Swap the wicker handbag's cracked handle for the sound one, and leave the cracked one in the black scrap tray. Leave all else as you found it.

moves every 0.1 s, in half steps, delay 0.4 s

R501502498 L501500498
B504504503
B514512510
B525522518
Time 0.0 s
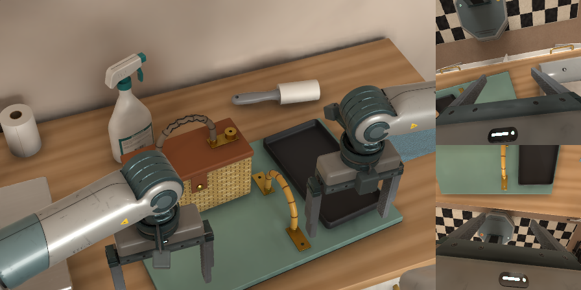C547 R552752436500600500595500531128e636687446 L473749400500600500405500469128e405695352

B531527522
B528525520
L498502495 B518515513
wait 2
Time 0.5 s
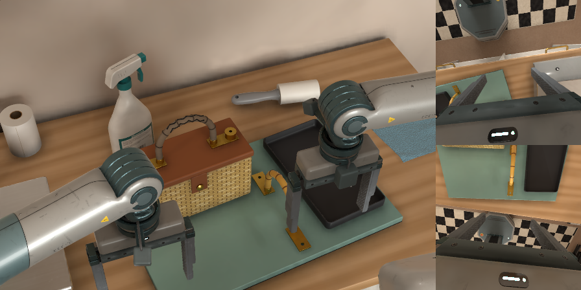C547 R540752440499600500594501535128e626687452 L462748402499600500406500466128e397695351

hold
hold
hold
hold
hold
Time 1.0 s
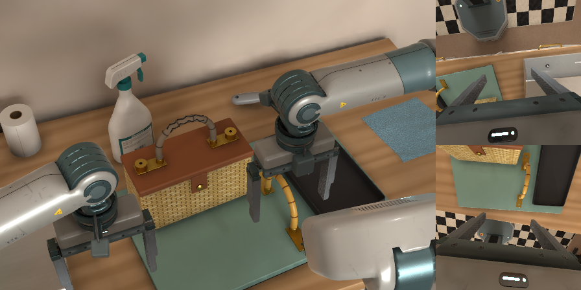C547 R528752445500600500593500537128e611685460 L451749403500600500407500463128e385693349

hold
hold
hold
hold
hold
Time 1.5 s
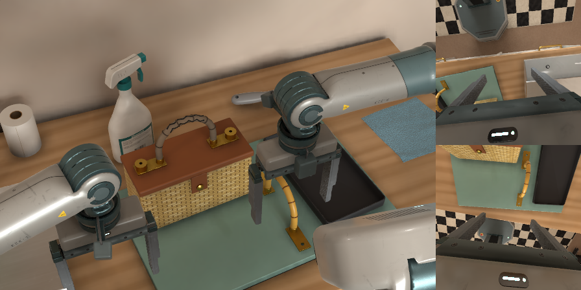C547 R527752445500600499593500537128e611685460 L451749404500600500407500463128e386694348

R498502504500514500460 L500502513500500500460
R495500509500534500460 L499500533500502500460
R489498521500564500460 L500498572500502500460
R484496532500592500460 L502498606500504500460
R478496543500614500460e481496502 L503498632500504500460
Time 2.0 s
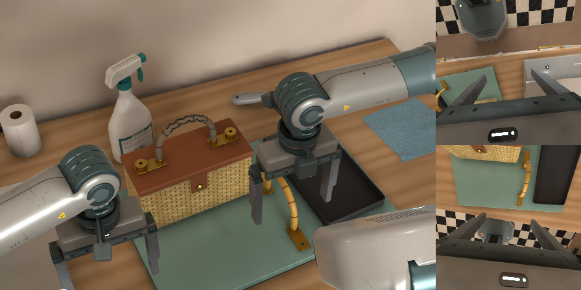C547 R527752444500600500593500537128e611685460 L451749403500600500407500463127e385694347

R476496546500626500500e477494502 L504496643502504501485
R476494548502632501500 L502494647502504501500
R474494547503634499500 L503494649
R474494547503634499500 L503494649502504501500e589492612
R474496547500634500500 L503496649504504500500
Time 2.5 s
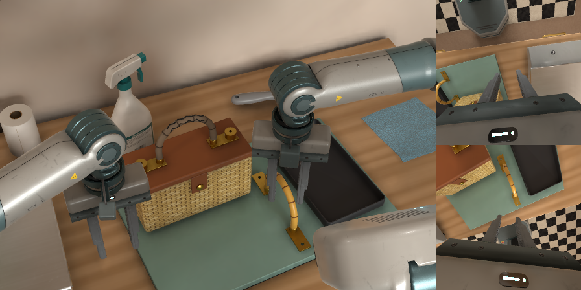C547 R525752450500600499599500488040e610684460 L451749420500600499407500464046e391694359

R476494548502634501500 L503494645504504500500
R476494546502634501500e462500503 L503494636504504500500
R476494546502634501500e461496502 L502496606504504502500
R476496548502634501500 L500498572
R474494547502634501500 L499498538
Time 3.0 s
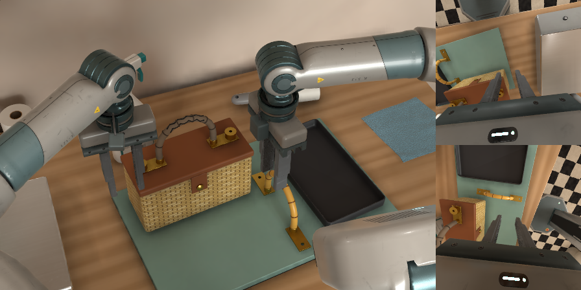C547 R520750462501600500544500410040e606681459 L452748453500600498406500467040e405692380

R474494547502634501500
R474494547502634501500
R476496548502634501500
R476496548500632500500e442502500
R476496548500634500500
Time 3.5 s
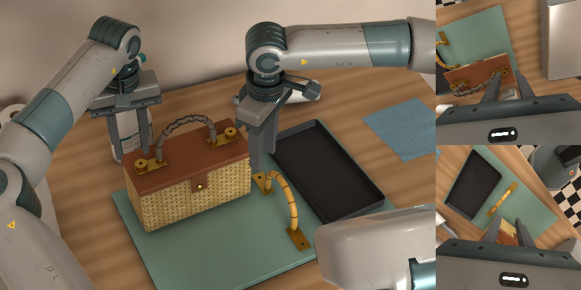C547 R515749474500600500440500420040e600678459 L452747475500600499405500469040e419690393

R476494548502634501500
R476494548503634499500
R476494546503634499500
R476494546501632498500
R477494545500628500500
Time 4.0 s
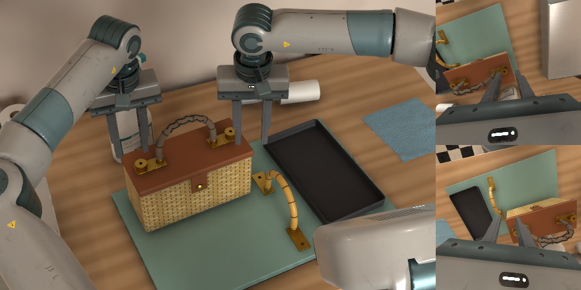C547 R509748485500600499400500508040e593675459 L452746476500600500405500469040e419690393

R479496541502620501500
R484496532502596501500
R487498520503568499500
R493498510500538500500
hold
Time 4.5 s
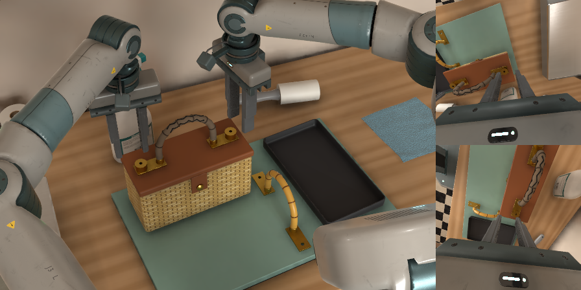C547 R504747496500600499452501588040e584674458 L452746476500600500405500469040e419690393

hold
hold
hold
hold
R499500493 L501502494
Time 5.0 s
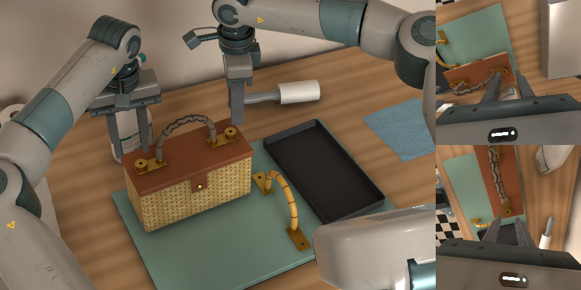C547 R502746501500600499490501599040e580673457 L452746476500600500405500469040e419690393

R497502492 L499502493
R497500492
hold
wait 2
R496510494503508499495 L505510498500510500495
R493522492503518499500 L509520500500520500500
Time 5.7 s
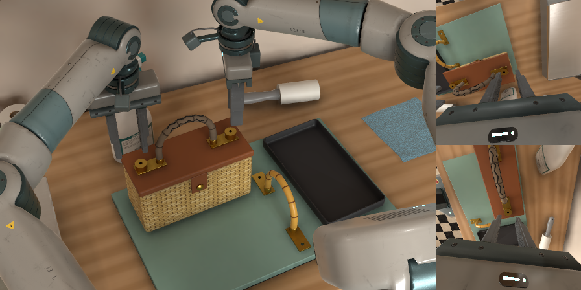C547 R502746500500600499490501599040e580673457 L452747475500600500405500469040e419690393

R489540490501532498500 L514538503500532500500
R485550490500540500500 L517550506501538498500
R487554491500534500500 L515556505501532498500
R493550492500522500500 L510552503500522500500
R496540494 L504540497
R498528495 L500528496
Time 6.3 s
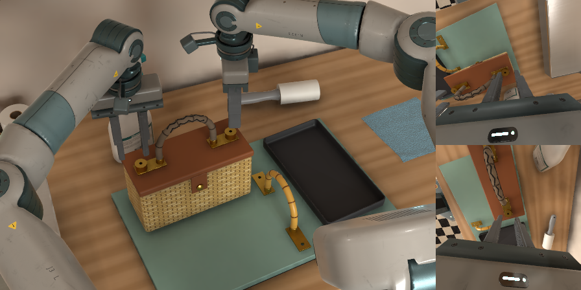C547 R501749500500600500499500600035e579674457 L453749476500600500402500478035e420691394

R500514496
R500506496502500501465 L500508496501500498465
hold
R500500496
hold
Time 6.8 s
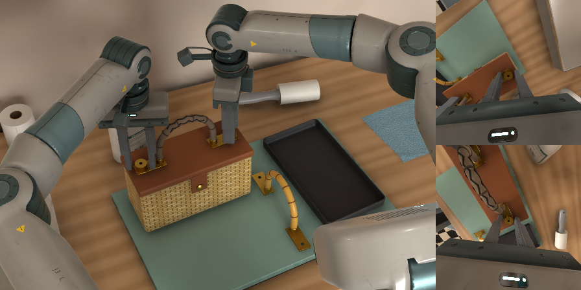C547 R500759499500600500515500599035e577679458 L455759477500600499400500494035e421696395

R500500496500492500500 L500500496500492500500
R500500496500452500500 L500500496500452500500
R500500496500408500500 L500500496500408500500
R500500496500376500500 L500500496500376500500
R500500496500364500500 L500500496500364500500
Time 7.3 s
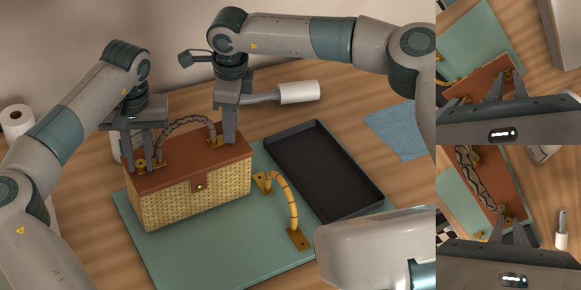C547 R500760499500600500515500599024e577680458 L455760477500600500400500494024e421697395

R500500496500360500500 L498500495500360500500
R500500496500358500500 L498500495500358500500
R500500496500358500500 L498500495499358502500
R500500496501358498500e462526496 L498500495499358502500
R500500496501358498500 L498500495499358502500
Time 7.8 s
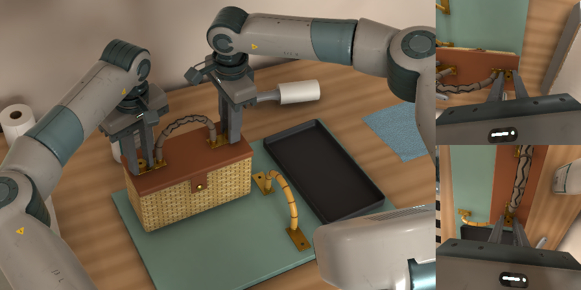C547 R500760499500600500444500583024e578682458 L455760477500600500430500428024e421697395

R500500496500358500500 L498500495500358500500
R499500497500358500500 L499500493500358500500
R500500496500358500500 L499500493500358500500
R500500496500358500500 L499500493500358500500
R500500496500358500500 L499500493500358500500
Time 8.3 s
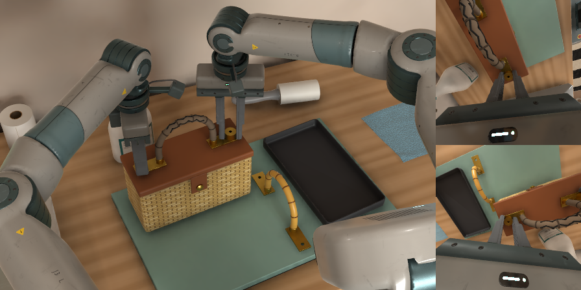C547 R500760499500600500400500492024e578683459 L455760477500600500529500404024e421698395

R498500495500358500500 L499500493498358499500
R498500495500358500500 L499500493498358499500
R498500495500358500500 L499500493498358499500
R498500495500358500500 L499500493500358500500
R498500495500358500500 L501500494500358500500
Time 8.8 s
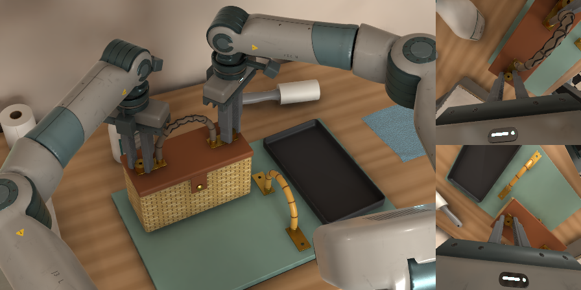C547 R500760499500600500459500409024e578686459 L455760477500600500598500478024e421699395

R498500495500358500500 L501500494500358500500
R498500495500358500500 L501500494500358500500
R498500495500358500500 L501500494500358500500
R499500493500358500500 L503500495500358500500e538522526
R499500493500358500500 L503500495500358500500
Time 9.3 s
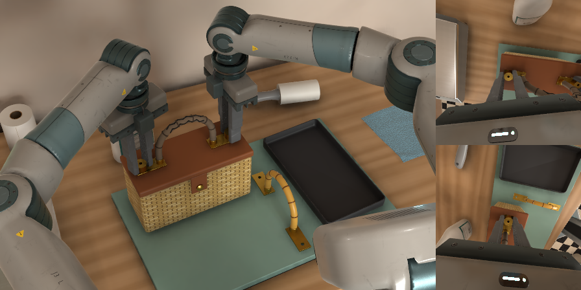C547 R500760499500600500551500414024e578688459 L455760477500600500574500567024e421699395

R499500493500360500500 L502500496500358500500
R499500493500366500500 L502500496500366500500
R499500493500406500500 L502500496500406500500
R499500493500450500500 L502500496500450500500
hold
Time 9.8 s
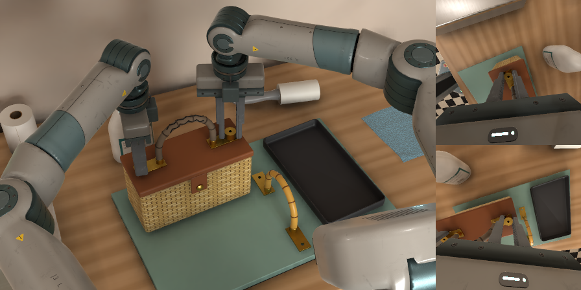C547 R500760499500600500599500513024e579689459 L455760477500600500467500594024e421702395

hold
hold
hold
R501500494500548500510e462506494 L502500496501550498510
R501500494500596500508 L502500496501596498508
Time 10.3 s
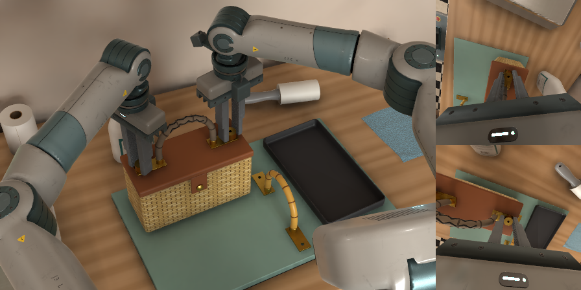C547 R500760499500600500580500561024e579690460 L455760477500600500424500565024e422703395

R500498496500630500500 L502500496501632498500
R498498495500640500500 L500500496500640500500
R500500496500642500500 L499500497500642500500
R500500496500644500500 L499500497500642500500
R500500496500644500500 L500500496501644498500
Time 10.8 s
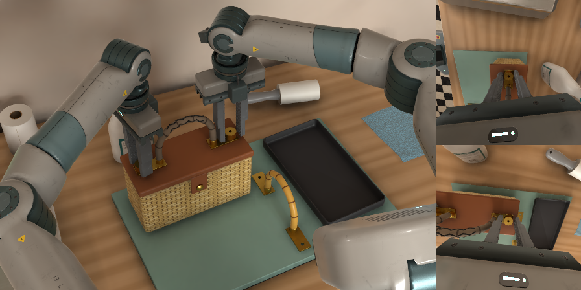C547 R500760499500600500591500541034e579689459 L455760477500600500441500581032e422703395

R498498495500644500500 L500500496501644498500
R498498495500642500500 L500500496501644498500
R498500495502642501500 L500500496500642500500
R500500496502644501500 L500500496500642500500
R500500496500644500500 L500500496500642500500
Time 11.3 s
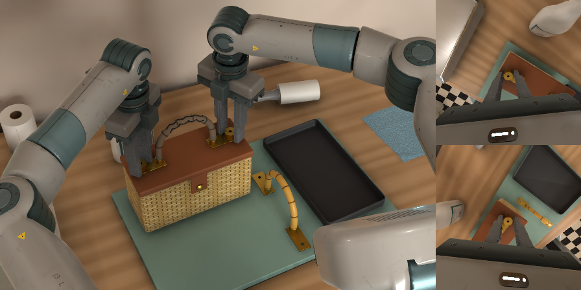C547 R500760499500600500573500432032e579688459 L455760477500600500551500586032e422701395

R500500496500644500500 L500500496501644498500
R498500495500642500500 L500500496501644498500
R498500495500642500500 L500500496501644498500
R498500495500642500500 L500500496500642500500
R500500496500644500500e462506494 L500500496500642500500
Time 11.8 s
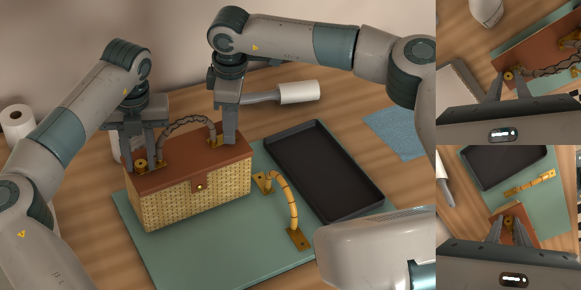C547 R500760499500600500486500401032e579686459 L455760477500600499600500507032e421700395

R500500496501644498500 L502502496500642500500
R500498496503644499500 L502502496501644498500
R498500495503642499500 L500502496501644498500
R500500496500642500500 L498500495500644500500
R500500496500642500500 L500500496500642500500
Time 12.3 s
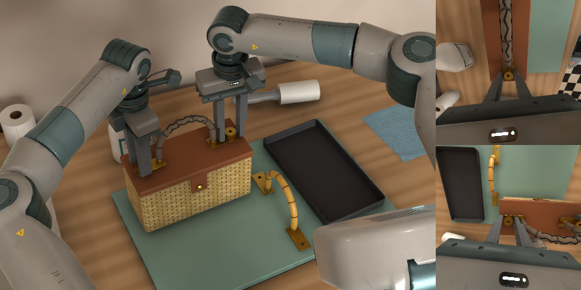C547 R500760499500600499403500475032e578685459 L455760477500600500545500411032e421698395

R500500496500644500500 L502500496500642500500
R498500495500644500500 L502500496500642500500
R500500496500638500500 L500500496500638500500
R500500496500566500500 L500500496500566500500
R500500496500474500468 L500500496500474500468
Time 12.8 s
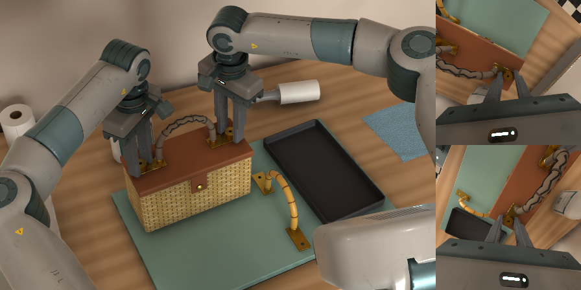C547 R500760499500600500431500573032e578682458 L455760477500600500443500418032e421698395

R500500496501400498500 L500502496500400500500
R500502496501368498500 L500502496500368500500
R500502496500358500500 L500502496500360500500
R500502496500358500500 L500502496500358500500
R500502496500356500500 L500502496500356500500
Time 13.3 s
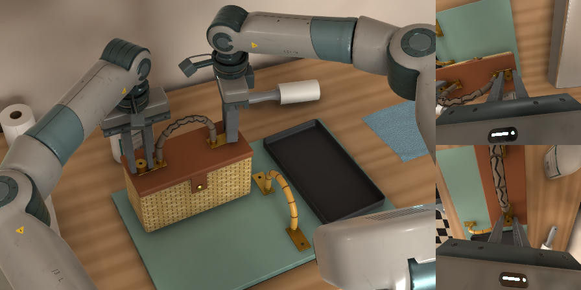C547 R500759499500600500473500596024e578680458 L455760477500600500411500454023e421697395

R500502496500356500500 L500502496500356500500
R500502496500356500500 L500502496500356500500
R500502496500358500500 L500502496500358500500
R500502496500358500500 L500502496500358500500
R498502495500358500500e464522495 L500502496500356500500
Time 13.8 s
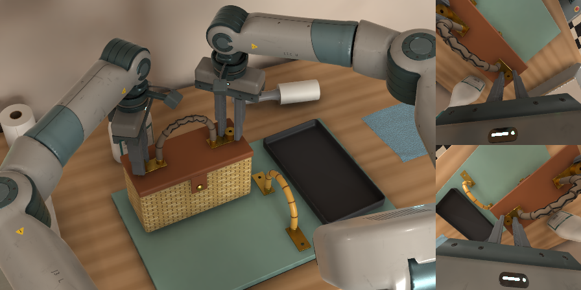C547 R500759499500600500403500525024e578683459 L455759477500600500496500400023e421698395

R498502495500356500500 L500502496500356500500
R498500495500356500500 L500502496500356500500
R498500495500356500500 L500502496500358500500
R498500495500358500500 L500502496500358500500
R498500495500358500500 L500502496500356500500
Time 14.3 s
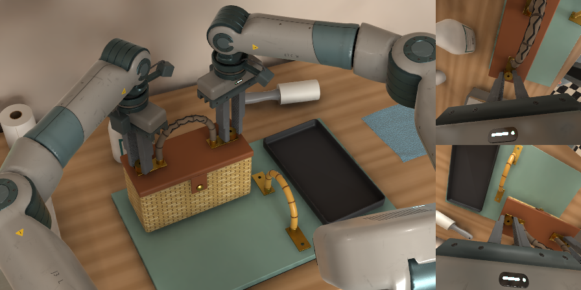C547 R500759499500600500432500427024e578685459 L455759477500600500586500448023e421698395

R498500495500358500500 L500500496500356500500
R498500495500356500500 L500500496500356500500
R498500495501356498500 L500500496500358500500
R498500495501356498500 L500500496500358500500
R499500493501356498500 L500500496500356500500
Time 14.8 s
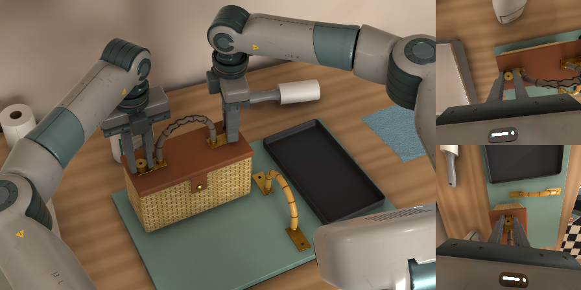C547 R500759499500600500531500405024e579686459 L455759477500600500586500550023e421699395

R499500493500356500500 L500500496500356500500
R499500493500358500500 L500500496500356500500
R499500493498358499500 L500500496500358500500
R499500493500386500500 L500500496500386500500
R499500493501432498500 L500500496500432500500
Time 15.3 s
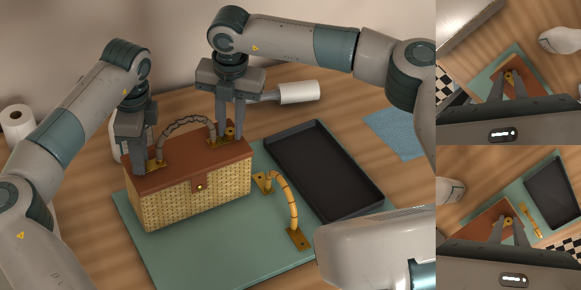C547 R500759499500600500598500482024e579688459 L455759477500600500497500600023e421700395

hold
hold
hold
hold
R498500495500548500510 L500500496500548500510
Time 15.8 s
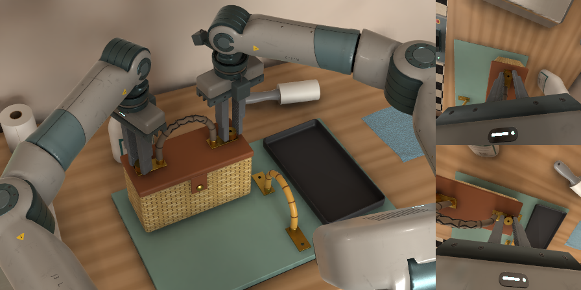C547 R500759499500600500581500558024e579690460 L455759477500600500427500568023e421701395

R498500495500596500508 L500500496500596500509
R500500496500630500500e460508495 L500502496500630500500
R502500496500640500500 L500502496500640500500
R502502496500642500500 L502502496501642498500
R500502496500644500500 L500500496501642498500
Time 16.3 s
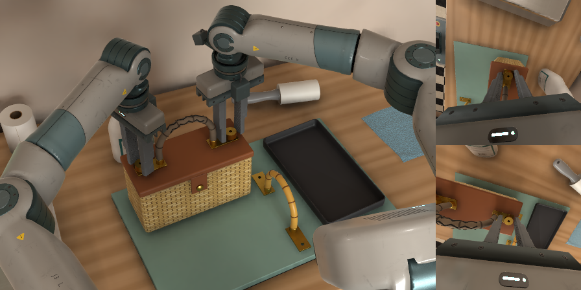C547 R500759499500600500587500549034e579690460 L455759477500600500434500575033e421701395

R498500495500644500500 L500500496500642500500
R498500495500644500500 L500500496500644500500
R500500496500644500500 L502502496500644500500
R500500496500642500500 L500502496500644500500
R500500496500642500500 L500502496501642498500
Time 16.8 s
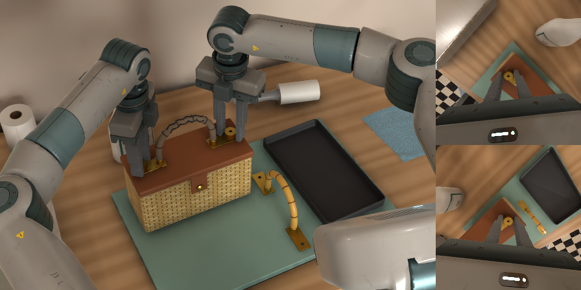C547 R500760499500600500591500459032e579688459 L455759477500600500521500598032e421700395

R498500495502642501500e467508494 L500500496501642498500
R498500495502644501500 L500500496501642498500
R498500495500644500500 L500500496500644500500
R500500496500644500500 L500500496500644500500
R500500496500642500500 L502500496500644500500
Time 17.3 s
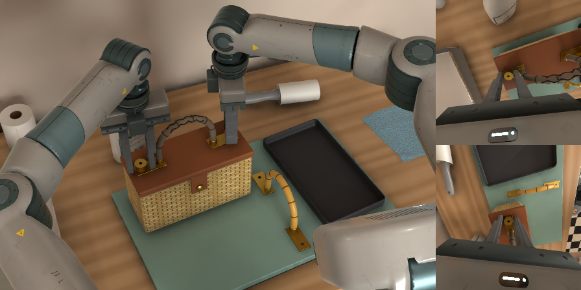C547 R500760499500600500497500400032e579687459 L455760477500600500598500518032e421699395

R500500496500642500500 L502500496500642500500
R501500494500642500500 L500500496500642500500
R500500496500644500500 L500500496501642498500
R498500495501644498500e462508492 L500500496501644498500
R500500496501644498500 L500502496500644500500
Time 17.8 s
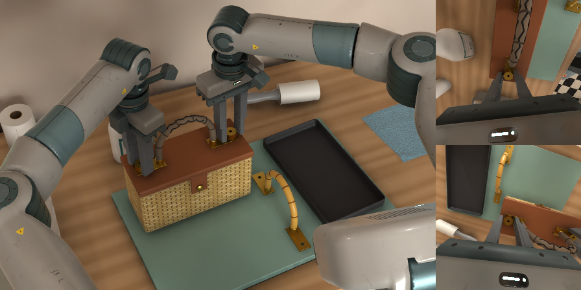C547 R500760499500600500411500455032e579685459 L455759477500600500562500422032e421698395

R498500495501642498500 L500502496500644500500
R500500496500642500500 L500502496500642500500
R500500496502642501500 L500500496500642500500
R500498496502638501500 L500500496500636500500
R500500496500566500500 L500500496500566500500
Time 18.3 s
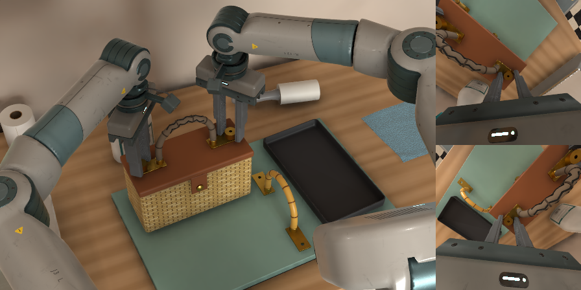C547 R500760499500600500418500557032e578682459 L455759477500600500462500408032e421697394

R498500495500474500468 L500500496500474500468
R498500495500400500500 L500502496500400500500
R500500496501368498500 L502502496500368500500
R500500496501360498500 L500502496500360500500
R500500496500358500500 L500502496500358500500
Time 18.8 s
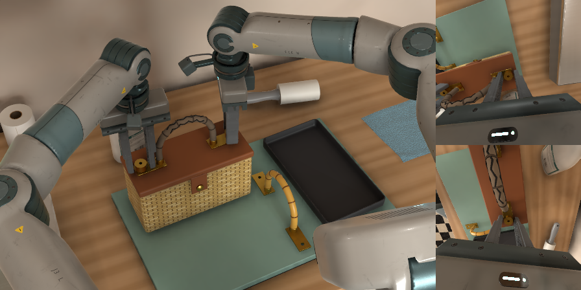C547 R500759499500600500486500599032e578680458 L455759477500600500406500466032e421696394

R500500496500358500500 L500502496500358500500
R500500496500356500500 L500502496500356500500
R500500496500356500500 L500502496500356500500
R500500496500356500500 L500502496500356500500
R500500496500358500500 L500502496500358500500
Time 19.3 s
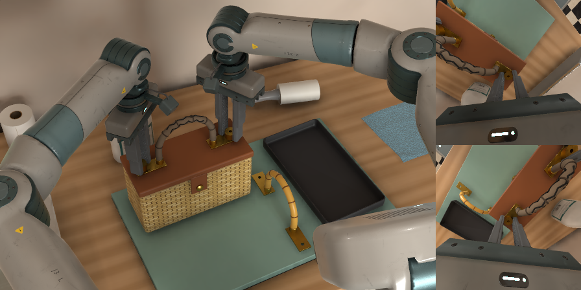C547 R500759499500600500411500545024e578683459 L455759477500600500474500403024e421697395

R500500496501358498500e464524495 L500500496500358500500
R500500496501358498500 L500500496500356500500
R500500496501356498500 L500500496500356500500
R500500496501356498500 L500500496500356500500
R500500496501356498500 L500500496500358500500
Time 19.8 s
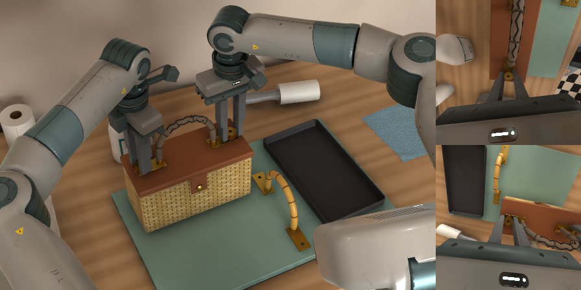C547 R500759499500600500418500443024e579685459 L455759477500600500572500431024e421697395

R500500496500358500500 L500500496500358500500e537522525
R500500496500358500500 L500500496500356500500
R500500496500358500500 L500500496500356500500
R500500496500356500500 L500500496500356500500
R500500496500356500500 L500500496500358500500
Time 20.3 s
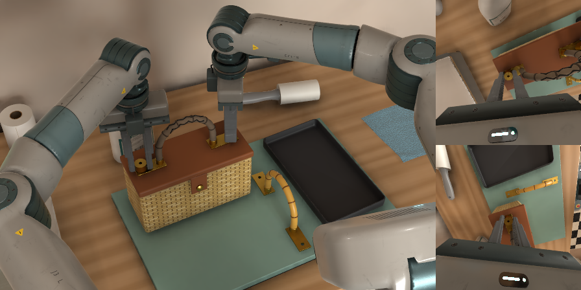C547 R500759499500600500511500401024e579687459 L455759477500600500595500531024e421698395

R500500496500356500500 L500500496500358500500
R500500496500358500500 L500500496500356500500
R500500496500358500500 L500500496500356500500
R500500496500358500500 L500500496500356500500
R500500496500386500500e462512494 L502500496500386500500
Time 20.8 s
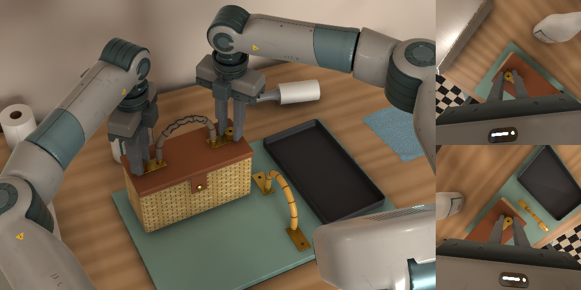C547 R500759499500600500592500462024e579689459 L455759477500600500519500598024e421701395

R500500496500432500500 L502500496500432500500
hold
hold
hold
hold
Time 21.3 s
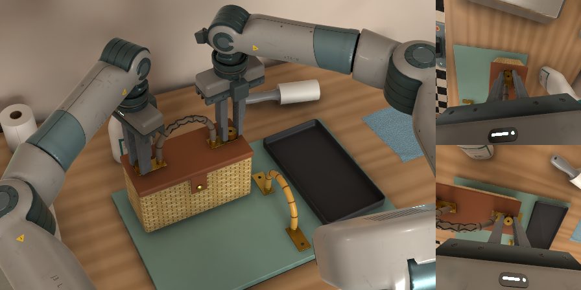C547 R500759499500600500584500555024e579690460 L455759477500600500429500570024e421702395

R500500496500548500510 L500500496500548500510
R500500496500594500508 L500500496500596500508
R498500495500630500500 L500502496500630500500
R499500493500640500500 L500502496500640500500
R499500493500642500500 L500500496501642498500
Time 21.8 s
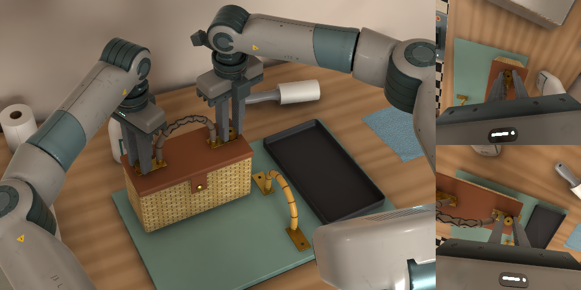C547 R500759499500600500580500559026e579689459 L455759477500600500425500566024e422702395

R498500495500642500500 L500500496501642498500
R500500496501642498500 L500500496500642500500
R500500496501644498500 L500502496500644500500
R500500496502644501500 L500500496500644500500
R498498495502644501500 L500500496501644498500
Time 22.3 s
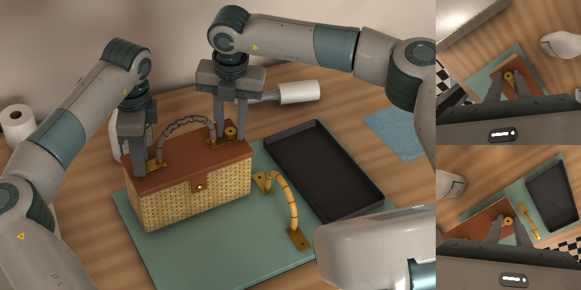C547 R500759499500600500595500469032e579688459 L455759477500600500511500599032e421701395

R498498495502642501500 L500500496501642498500
R498500495500642500500 L500502496500642500500
R498500495500642500500 L500502496500642500500
R500502496500644500500 L502500496500644500500
R500500496500644500500e465510494 L502500496501644498500
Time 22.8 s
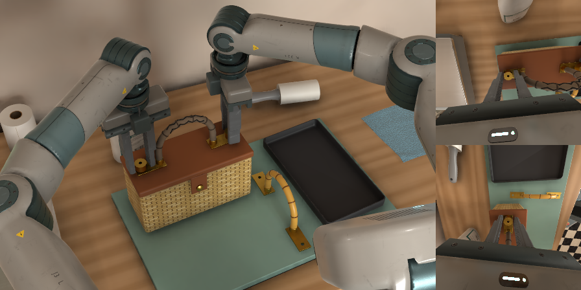C547 R500759499500600500518500402032e579687459 L455759477500600500593500538032e421699395

R500500496502644501500 L500500496501644498500
R498498495502642501500 L500500496501642498500
R498500495500642500500 L500500496500642500500
R500500496500642500500 L500500496500642500500
R500500496500644500500 L500500496500644500500
